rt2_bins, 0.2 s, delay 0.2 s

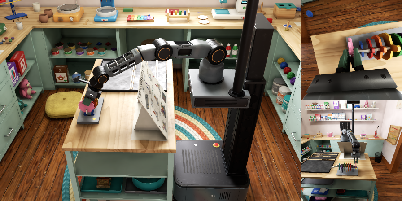R 743 226 914, 49 1 -87, 1 -100 0, 13. Base. Camera 362 1639 1879, 2 -83 -56, -100 -2 -1

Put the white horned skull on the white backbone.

0 126 125 143 128 129 126 221 128 128 128
